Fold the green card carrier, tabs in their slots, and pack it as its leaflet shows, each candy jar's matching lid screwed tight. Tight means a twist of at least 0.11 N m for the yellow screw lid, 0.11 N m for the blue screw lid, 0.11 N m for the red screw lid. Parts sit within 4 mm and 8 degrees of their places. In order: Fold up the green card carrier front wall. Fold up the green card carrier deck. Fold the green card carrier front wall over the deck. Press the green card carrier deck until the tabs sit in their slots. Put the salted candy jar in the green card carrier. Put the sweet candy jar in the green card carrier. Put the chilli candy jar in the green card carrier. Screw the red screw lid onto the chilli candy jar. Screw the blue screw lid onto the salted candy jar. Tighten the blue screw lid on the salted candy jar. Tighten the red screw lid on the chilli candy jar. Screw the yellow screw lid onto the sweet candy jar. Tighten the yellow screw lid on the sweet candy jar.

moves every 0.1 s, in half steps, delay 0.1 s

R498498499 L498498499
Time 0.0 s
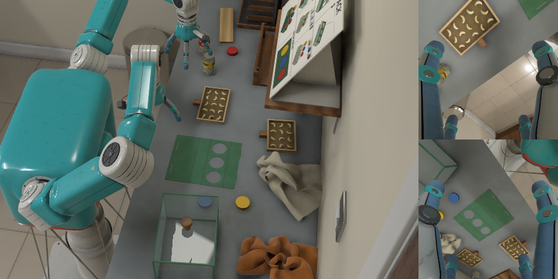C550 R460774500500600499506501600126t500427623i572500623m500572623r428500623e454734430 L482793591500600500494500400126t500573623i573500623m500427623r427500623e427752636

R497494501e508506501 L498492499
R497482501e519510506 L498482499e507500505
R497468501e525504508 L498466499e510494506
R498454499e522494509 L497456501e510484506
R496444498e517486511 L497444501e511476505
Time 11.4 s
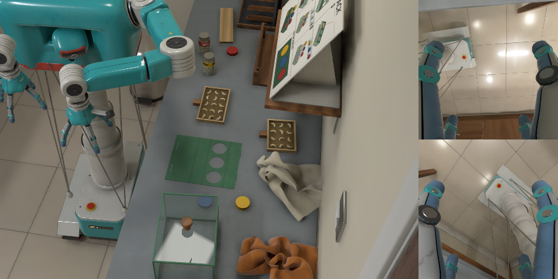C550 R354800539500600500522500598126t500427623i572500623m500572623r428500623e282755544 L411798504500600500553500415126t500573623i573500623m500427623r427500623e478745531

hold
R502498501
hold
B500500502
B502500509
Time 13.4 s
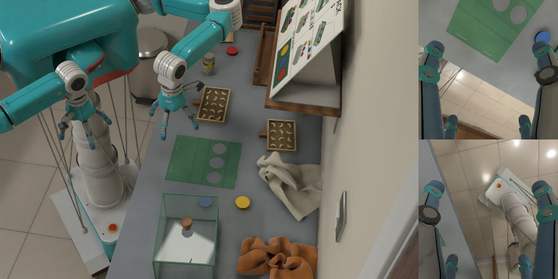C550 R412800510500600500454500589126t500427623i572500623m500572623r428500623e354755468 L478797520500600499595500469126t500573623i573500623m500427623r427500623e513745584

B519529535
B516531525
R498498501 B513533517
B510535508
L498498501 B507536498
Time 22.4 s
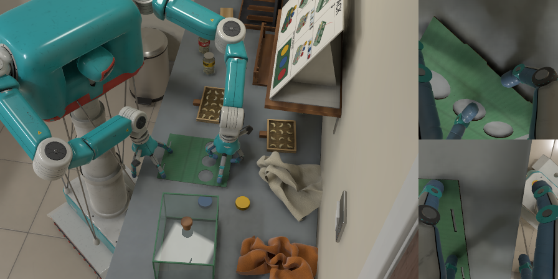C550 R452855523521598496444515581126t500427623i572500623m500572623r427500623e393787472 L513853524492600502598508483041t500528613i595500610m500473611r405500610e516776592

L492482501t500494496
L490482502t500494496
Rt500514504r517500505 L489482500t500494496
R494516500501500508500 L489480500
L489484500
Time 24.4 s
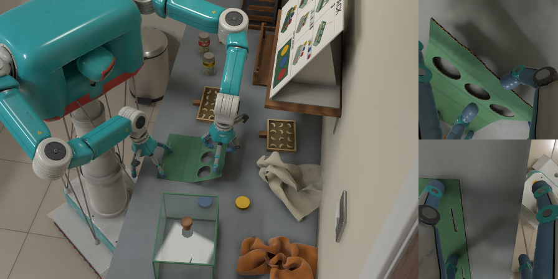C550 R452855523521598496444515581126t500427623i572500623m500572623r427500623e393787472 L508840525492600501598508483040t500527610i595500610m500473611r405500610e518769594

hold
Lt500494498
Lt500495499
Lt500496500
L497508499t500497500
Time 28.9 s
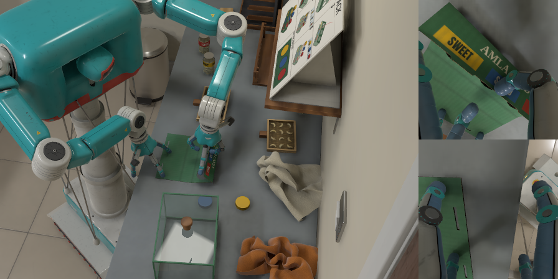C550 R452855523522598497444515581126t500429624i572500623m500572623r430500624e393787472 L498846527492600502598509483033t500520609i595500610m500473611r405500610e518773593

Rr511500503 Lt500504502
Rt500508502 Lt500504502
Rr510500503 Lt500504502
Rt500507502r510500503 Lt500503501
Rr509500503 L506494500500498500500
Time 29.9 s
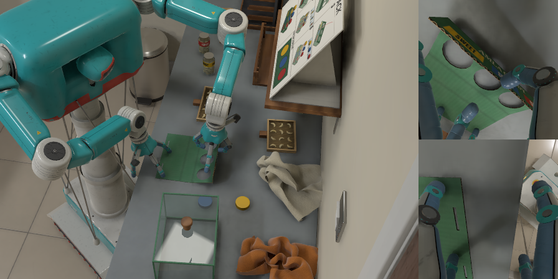C550 R452855523522598497444515581126t500428623i572500623m500572623r429500623e393787472 L504841526492600502598509484041t500528611i595500610m500473611r405500610e518770594

L522464496503486503500
Rt500506502 L511478496506476504500
Rr507500503 L502490495507470506500
Rt500505502 L500496496507468506500
Rr506500502 L502496495507466506500
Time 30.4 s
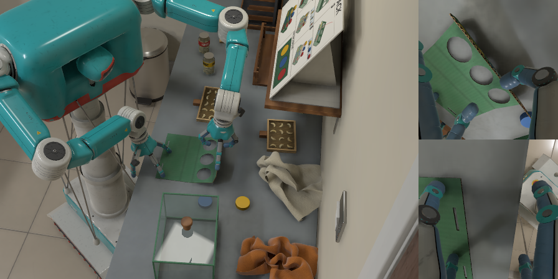C550 R452855523521598497443515581126t500428623i572500623m500572623r429500624e393787472 L507835525486599504599514510040t500527611i595500610m500473611r405500610e518768593

L502496495507466506500
L500496496507466506500
Rt500505502r505500502 L501496497508468505500
L501496497508466505500
L500496496507466506500
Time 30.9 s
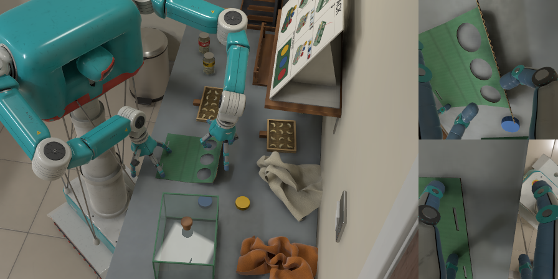C550 R452855523521598497443515581126t500428623i572500623m500572623r428500623e393787472 L507834524479598505590517541040t500527611i595500610m500473611r405500610e518768592

Rr505500502 L500496496507468506500
L501496497507470506500
L501496497504476505500
Rr504500502 L502498499503488503500
hold
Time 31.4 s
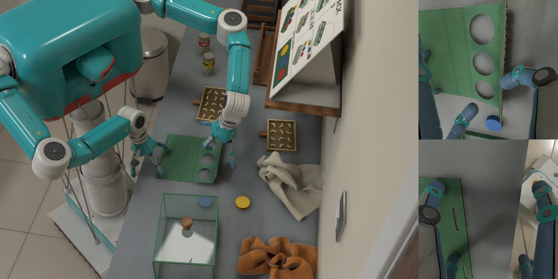C550 R452855523521598497443515581126t500428623i572500623m500572623r428500623e393787472 L507834523475597504579518559040t500527611i595500610m500473611r405500610e517769591

L499498498500500500500
Rt500504502
L502500499
Lt500501501i501500499m500498501r499500499
Rr504500501 Lt500510507i496500503m500490508r504500503
Lt500526513i487500509m500473513r513500509
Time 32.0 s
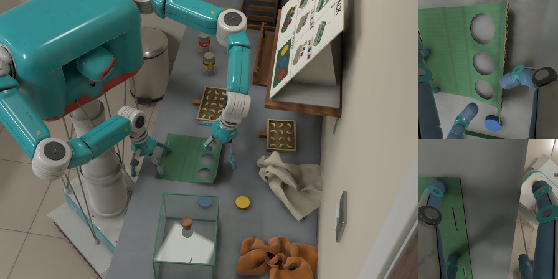C550 R451855523521598497444515581126t500427624i572500623m500572623r428500624e393787472 L507834523475597504579518559045t500529614i594500611m500471614r406500611e517769591

Rt500504501r503500501 Lt500535511i481500511m500465511r519500511
Lt500532504i484500508m500468504r516500508
Lt500521499i491500503m500477499r509500503
Lt500511498i498500500r502500500
hold
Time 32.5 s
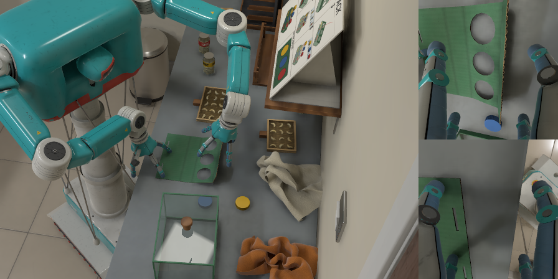C550 R451855523521598497443515581126t500427623i572500623m500572623r428500623e393787472 L507834523475597504579518559126t500571623i571500625m500428623r429500625e517769591

Lm500499500
L502504499t500491500i493500499m500508500r507500499
L502516499501500502500t500487500i488500499m500512500r512500499
L500526500500500504500t500488500m500511500
Rr503500502 L500530500500500506500t500492499i490500499m500510499r510500499
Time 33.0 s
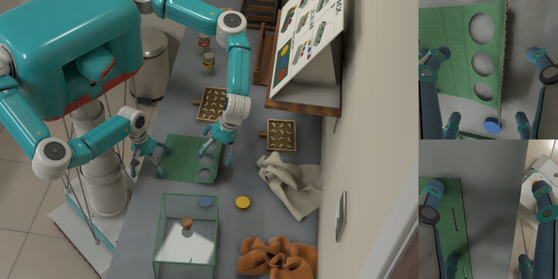C550 R451855523521598497443515581126t500427623i572500623m500572623r428500623e393787472 L507837523473596504578519559109t500560623i561500623m500438624r439500623e517771591

L500532500500500506500t500494500i488500500m500511500r512500500
L496534500502500506500t500495500i487500500m500511500r513500500
L494534500502500506500t500495500i488500500m500512500r512500500
Rr503500501 L492536501500500506500t500494500i495500500m500505500r505500500
L490530502500500506500t500493500i496500500m500505500r504500500
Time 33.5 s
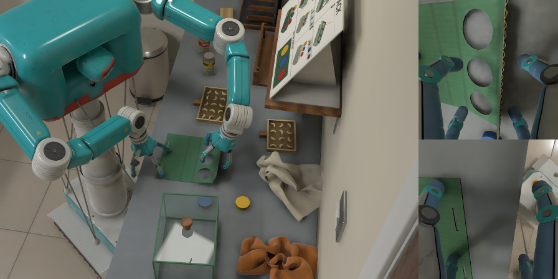C550 R451855523521598497443515581126t500427623i572500623m500572623r428500624e393787472 L505847523468595505577523559085t500551623i546500623m500453623r454500623e515777589

L482518504500500506500t500492500m500503500
Rt500505502 L480504503501500508500t500497500i488500499m500511499r512500499
L482490503501500508500t500501500i499500500m500502500r501500500
L484482502501500508500t500499500
L486476503501500508500t500498500
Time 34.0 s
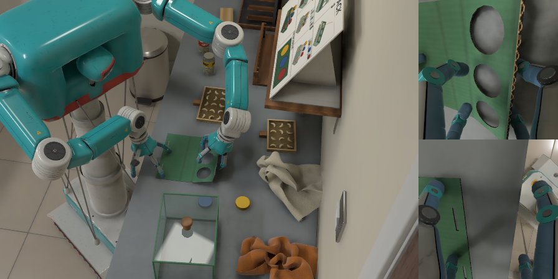C550 R451855523521598497443515581126t500427623i572500623m500572623r427500623e393787472 L500847524461592506575528559075t500546623i542500623m500458623r457500623e515779590

Rr502500501 L490474502501500508500m500498500r497500500
L490470502503500507500t500498500
L488470502503500507500r499500500
Rt500506502 L488468502501500508500t500498500r501500500
L486468503501500508500
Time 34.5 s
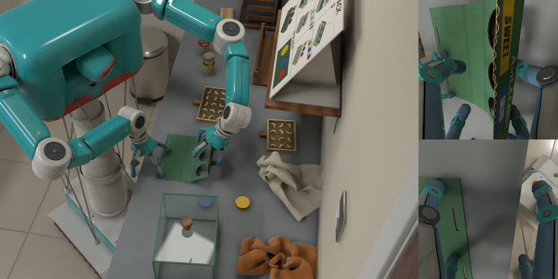C550 R451855523521598496443515581126t500427623i572500623m500572623r427500623e393787472 L497840524455589507573532560075t500545623i544500623m500457623r455500623e516777591

L482468503500500506500t500498500
L477468502500500506500t500498500
Rt500506503 L474468504502500506500
L472468504502500506500
L470470505500500506500
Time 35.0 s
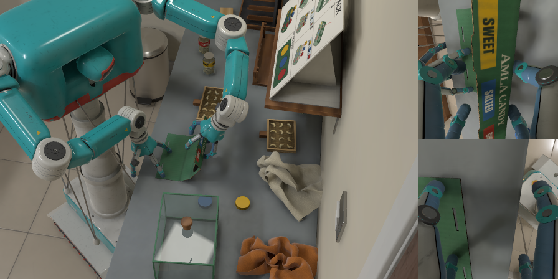C550 R451855523521598496443515581126t500427624i572500623m500572623r427500623e393787472 L490832525450586508571536560074t500544623i544500623m500456623r455500623e517774592

L468472506500500506500
Rt500506502 L464476507r502500501
L462480506
L462484506
Rt500505502 L463488505r502500500
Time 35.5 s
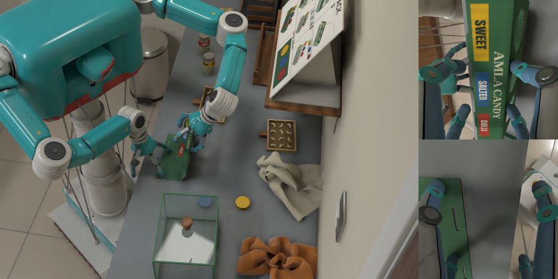C550 R451855523521598496443516581126t500428624i572500623m500572623r427500623e393787472 L481826527448585508570537560073t500543623i544500623m500456623r456500624e518772593

L466490506
L474492505
L486496503t500501500r502500499
hold
Rt500504501
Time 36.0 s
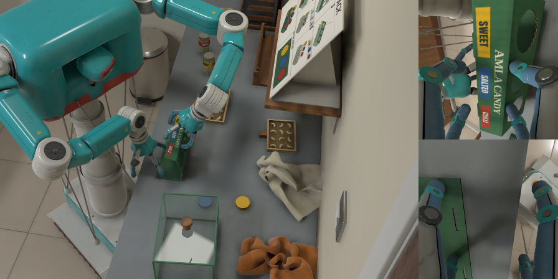C550 R451855523521598496443515581126t500427624i572500623m500572623r427500623e393787472 L475825528448585508570538560074t500543623i544500623m500456623r456500623e518771594

hold
Lr502500500
L502498499
L518496497501500497500
L538492494500500494500
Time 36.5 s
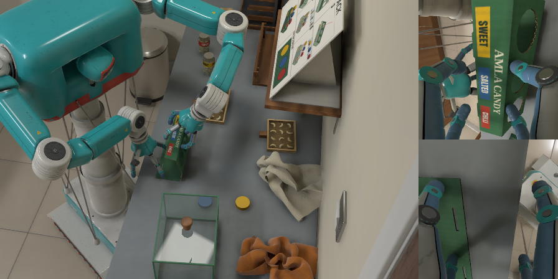C550 R451855523521598496443515581126t500427623i572500623m500572623r427500623e393787472 L476825528448585508571537561074t500544623i544500623m500456623r456500623e518771593

L552490491498500490500r502500500
L559490491498502488500
L559492493495506487500
L559494493493514486500
L550494496491528486500r499500500
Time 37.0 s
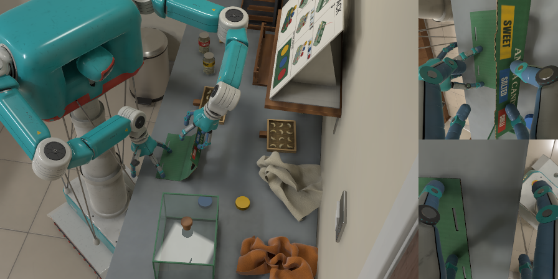C550 R452855523521598496443515581126t500427623i572500623m500572623r427500623e393787472 L492823526459591507577531555074t500544623i544500623m500456623r458500623e518767593

L536496499488540490500
L527498503485548493500
L524496502485550493500
L522496502485550493500
L522498502485550495500
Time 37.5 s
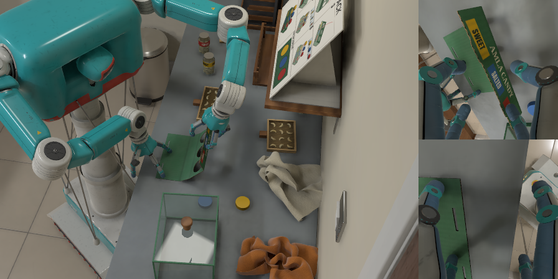C550 R452855523521598496443515581126t500427623i572500623m500572623r427500623e393787472 L500822526470595510595529514074t500544623i544500623m500456623r457500623e518765592

L521498505485550495500
L521498505485550493500
Rr503500501 L523498504485550493500
Rr503500500 L523498504485550495500
L523498504485550495500
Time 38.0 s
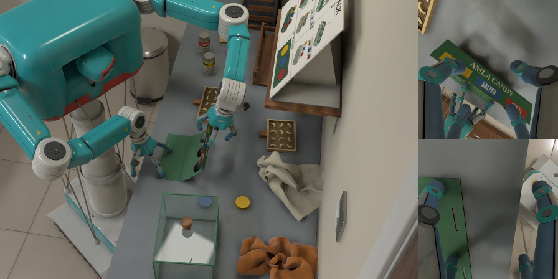C550 R452855523521598496444515581126t500427623i572500623m500572623r427500622e393787472 L506822527481598509590521461074t500544623i544500623m500456623r457500623e519764594

L521498505485550495500
Rt500505502 L523498504485550495500
Rr504500502 L522498502485550493500
L520498503485546495500
L518498504488540496500
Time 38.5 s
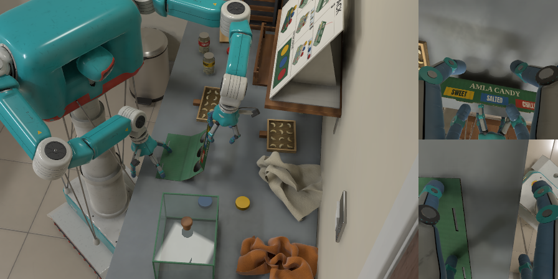C550 R452855523521598496444516581126t500427623i572500623m500572623r427500622e393787473 L512822528488599503567510426074t500544623i544500623m500456623r457500623e520764598

Rt500506503r504500503 L511498502492524496500
hold
L500500500
hold
Rt500505502
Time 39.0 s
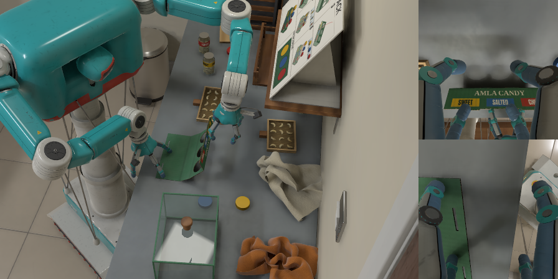C550 R452855523521598496444515581126t500427624i572500623m500572623r427500623e393787472 L513822528490600501558507419074t500544623i544500623m500456623r457500623e521764599

hold
L502502499501500502500t500507500i508500500m500492500r492500500
Rt500505501 L504510499501502504500t500516500i516500500m500484500r484500500
Rt500504501 L503520497502502506500r485500500
Rr504500501 L503530497500500506500
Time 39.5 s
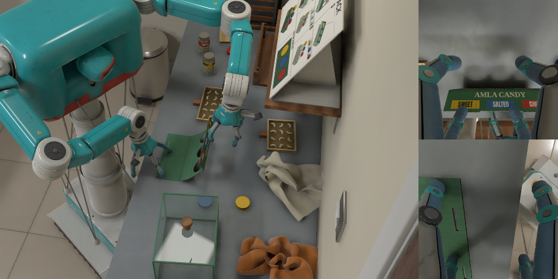C550 R452855523521598496443515581126t500427623i572500623m500572623r427500623e393787472 L513825528487599502557509419102t500558623i557500623m500443624r443500623e520765598

L500530500501500508500
L493524503502500510500
Rr505500502 L485516501502500510500
L481506501501500508500
L478498504501500508500
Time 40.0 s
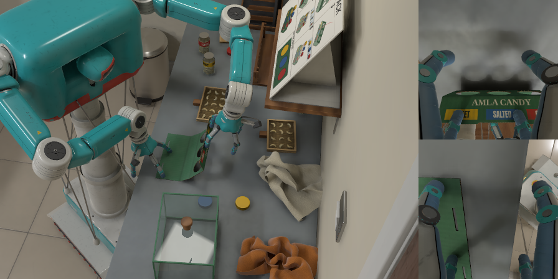C550 R452855523521598496444515581126t500427623i572500623m500572623r427500623e393787472 L511830528480598503557515419105t500560623i559500623m500441623r441500623e520769598

L476494505501500508500
L474494505501500508500
L472494504503500507500
L466496506504500509500
L462496506502500512500
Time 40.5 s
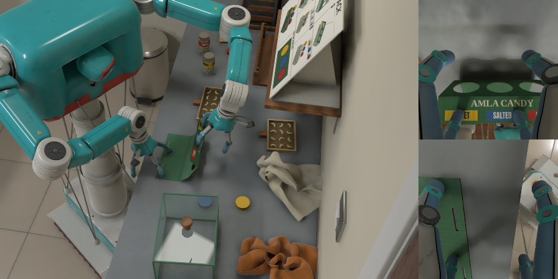C550 R452855523521598496444515581126t500427623i572500623m500572623r427500623e393787472 L503829530472596505556520419105t500560623i559500623m500441623r441500623e520770599

L462498506500500513500
L460500507503502514500
L460504507503502514500
L460504507502500510500
L460504507500500506500
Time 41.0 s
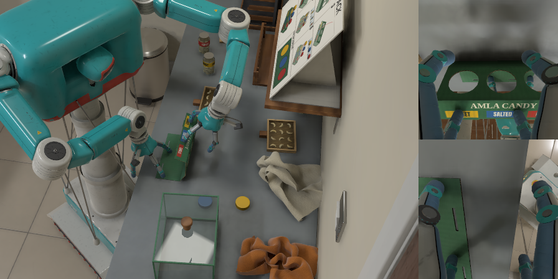C550 R452855523521598496444515581126t500427623i572500623m500572623r427500623e393787472 L491829531461592506552528419105t500560623i559500623m500441623r440500623e520773599

L460506507
Rr506500503 L464506507e500500500
L472506506
L482504503
L490504502
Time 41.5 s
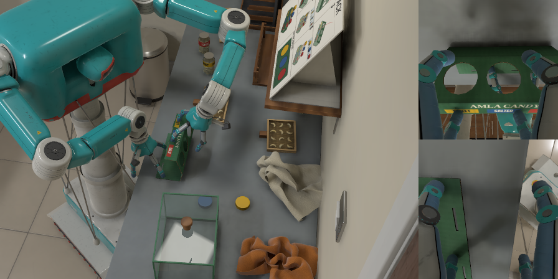C550 R452855523521598496444515581126t500427623i572500623m500572623r427500623e393787472 L483831533460591507552528419106t500560623i559500623m500440623r440500623e519774599

hold
Rr506500502
hold
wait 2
L502500499
hold
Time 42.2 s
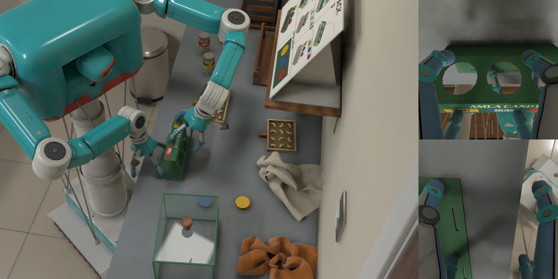C550 R452855523521598496444515581126t500427623i572500623m500572623r427500623e393787472 L482831533460591507552529419106t500560623i559500623m500440623r440500623e519774599

hold
R493500498
R487488500500500506500
R477492502500500500500
R470502505500500496500
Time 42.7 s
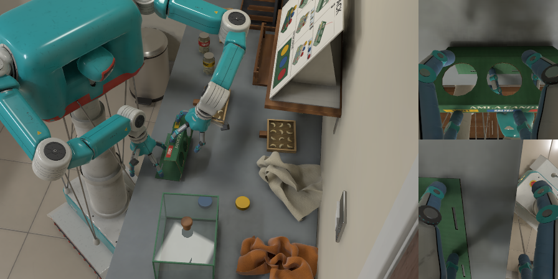C550 R449854523521598496443515581126t500431624i572500623m500572623r431500625e392786471 L483831533460591507552529419106t500560623i559500623m500440623r440500623e519774599

R476514505t500498499r498500499
R488522502500500500500t500497499r497500499
Rt500498499r498500499
R496516500r499500500
hold
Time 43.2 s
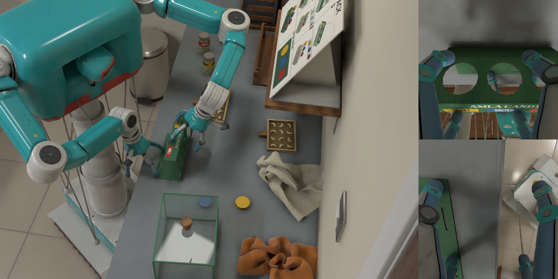C550 R447856524525597496444518581126t500426622i572500623m500572623r426500623e390788470 L483831533460591507552529419106t500560623i559500623m500440623r440500623e519774599

hold
Rr502500501 L496508501502500512500
Rt500502502 L492516501505502526500
Rt500503502 L490520502504502528500
L488520502503502525500
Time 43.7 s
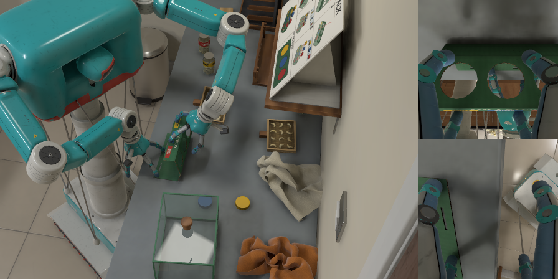C550 R447856524525597496444518581126t500425623i572500623m500572623r426500623e390788470 L481834533446583510545539420106t500560623i559500623m500440623r440500623e518779599

Rt500504502r503500501 L484522504503500520500
L484524504504500516500
Rt500505502 L484522504501500502500
L484520504498500490500m500501501
Rt500506502 Lm500502501r502500501
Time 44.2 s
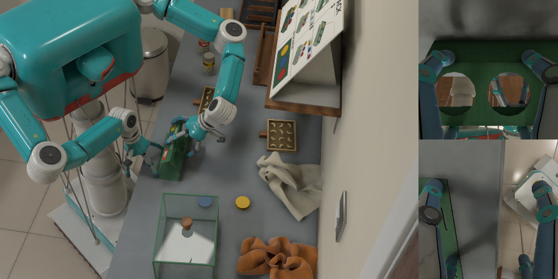C550 R447856524525597496444518581126t500426623i572500623m500572623r426500622e390788470 L476840534442581511543542420108t500560623i559500623m500439623r439500623e517784599

Rr504500502 L498502501
hold
Rt500506502 Lm500503500r502500500
L502498499499500498500
Rt500507502r505500502 L502490495498500490500
